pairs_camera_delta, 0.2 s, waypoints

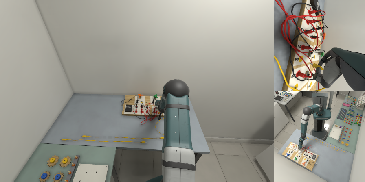R 220 131 1076, 56 32 77, -57 -52 63, 0, tips 18 35 106, 19 56 107, 7 45 63. Base. Camera 873, 0 -77 -63

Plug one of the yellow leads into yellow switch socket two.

position x=-6 y=+18 z=+19 rotation rx=-0.1 ry=+0.2 rz=+0.6 grip=-1 thumb thumb_x=+1 thumb_y=+4 thumb_z=-2 index index_x=+1 index_y=-4 index_z=-2 middle middle_x=+0 middle_y=+0 middle_z=+0 | base forward=+0 left=+0 turn_left=+0.0
